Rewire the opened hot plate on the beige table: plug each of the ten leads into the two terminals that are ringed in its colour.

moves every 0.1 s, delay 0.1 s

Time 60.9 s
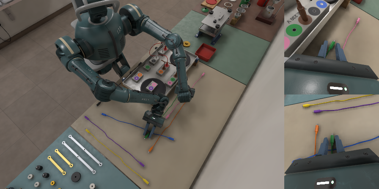C559 R503727321465564432412501547023e455660354 L566728406522564573596501470026e540661431

hold
L500503500
R500503500501500500477 L500503500499500500474
hold
hold
hold
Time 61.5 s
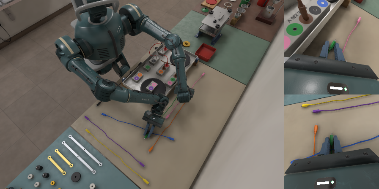C559 R503727321464564432412501547010e455661354 L565728406522564573596501470011e540661431

hold
hold
hold
hold
R502498500502499499500 L502498499498500500500
R502492501504499497500 L502491499495501501500
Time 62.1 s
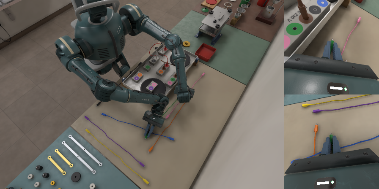C559 R503727321465565433412501547009e455660353 L566728405522565573596501471009e540661432

R499482504506501496500 L501477500493504502500
R497475509508503496500 L501464501492507503500e512461521
R495475515507504497500 L503456503493512503500
R493477520505505497500e492481496 L504452506495516503500
R491478524504506497500 L505450507496517503500
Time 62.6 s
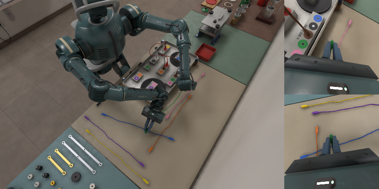C559 R501715328467575443414501552009e449651349 L567709406531575558588500453009e547641444

R490480526505506498500 L505452508497517503500
R490484526505506498500e494486498 L504460507496517503500
R491486527505506497500e495480501 L504469507496517504500
R492486529505506496500e494479502 L504480507496517504500
R492486530506506496500e494479503 L503487507496518505500
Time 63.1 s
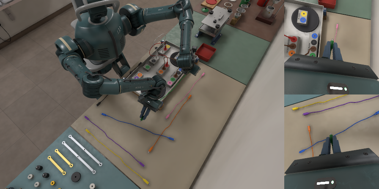C559 R496706343466582454421502561009e446641349 L569689410542582539568500427009e550628461

R492486531507505495500e493481502 L502490506496517506500
R493485532507505495500e491486499 L502492505495516507500
R494485533507505494500e492490498 L501493504495516509500
R495486534508505493500e492492498 L499494504495516510500
R496486535509505492500e491493497 L498495503496515511500
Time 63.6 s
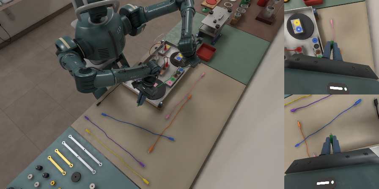C559 R493698360471590466426502567009e442634349 L570684413539590519544500410009e553627474

R497485536510505492500e492494497 L497495502496514512500
R499487537510504491500e492494497 L496494501496512513500
R500489537510504490500 L495495501496512514500
R501493538511503489500 L493495500497511515500
R502498538511503489500 L492495500498510515500
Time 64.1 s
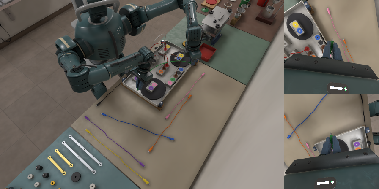C559 R492691380487598485432502574009e438631347 L568681414519598504519500402009e555630485

R503501538512503488500e497510494 L491495499498509516500
R504502539512503487500 L491495498498508517500
R505503539512502486500 L490495497499508518500
R505503538512501487500 L490495497500507517500
R506503538512502487500 L489496496500506517500e501503490
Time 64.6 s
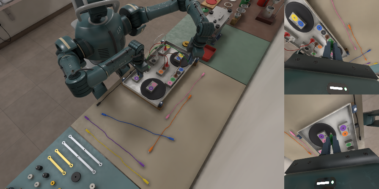C559 R494692402511599507436501577009e436635344 L563678413487599500502500400009e557634486

R507502538512502486500 L488497496500505518500e501504489
R507502537511501485500 L488501496501505518500e502508487
R507503537512501485500 L488509496501505519500e503511488
R506502534512501486500 L489523496502505519500e505519486
R506503530512501486500 L489535497502504518500e506526488
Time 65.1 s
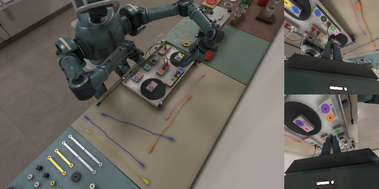C559 R498693422537589527439501579009e438639344 L556680410454589503492500400009e558638479

R507506523510501488500 L489540498502503515500e505526491
R508510516507500491500 L489538500501502511500e504522494
R510515512504500494500 L486533501500501506500e503516500
R512518511502500497500 L484526502500501503500
R510515508 L487517502
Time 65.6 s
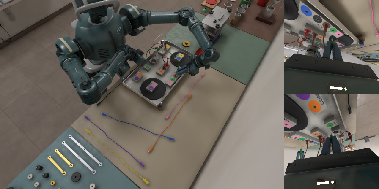C559 R504700433552576539440501580009e443650345 L548701410436576508487500401009e560651476

R507510504 L492511502
R503505502
L499501500
hold
hold
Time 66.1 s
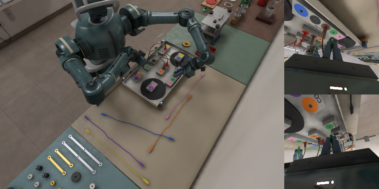C559 R505703435552576538440501580009e446652346 L546704411436576508487500401009e561652477

hold
hold
R501503499499500502500 L500504500
R501507498498501504500 L500508500
R500509499 L500510500499499500500
R499509500e501502500 L500510500
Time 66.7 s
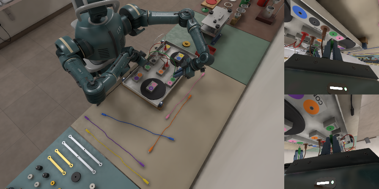C559 R506706434550579537440500580009e447652347 L546707411436576508488499401009e561654477

R500509500e501504500 L500509500
R500508500e501504500 L500509500
R500509500 L500509499
R500509500 L500509500
R500511500 L500512500
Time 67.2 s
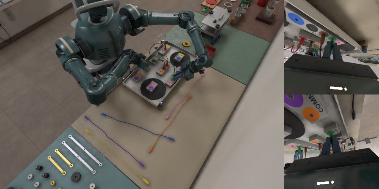C559 R506710434550578537440501580009e447654347 L546711411435576507488499401009e561656477

R500515500500500501500 L500516499500500499500
R500514499 L500515499
hold
hold
hold
R500505499500500502500 L500505500
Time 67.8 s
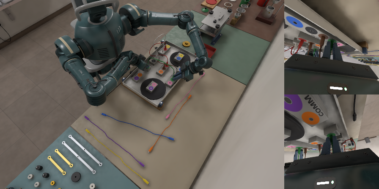C559 R506712434551577537440501580009e447657346 L546713411435576508487499401009e561657476

R500501499501500501500 L500501500500500500500
R500500499 L500500500
R500499499500501500510 L500500500500500500510
R500499499500501500507 L500500500500500500507
R500500500500500500500
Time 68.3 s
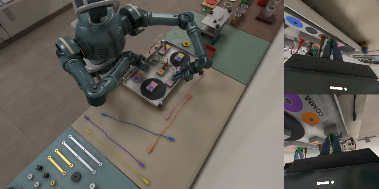C559 R506711434551577538441500580016e446657346 L546713411435576508487499401016e561657476

hold
R500499500 L501499500
R498496498 L503496499
R494492496 L507491499e499492497
R489485492 L513484498
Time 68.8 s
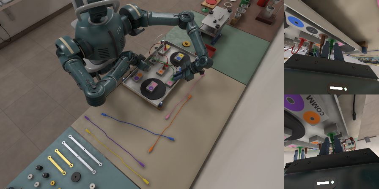C559 R504710433551577538440500580016e445656345 L548711410435576508487499401016e561655476

R486479489 L518479498500500499500
R485479489498501502500 L518479498500501498500
R487483490497503504500 L516483498500502495500
R492491494495507507500e503477507 L511492499499503491500
R496499497493509510516 L505500498498504488516
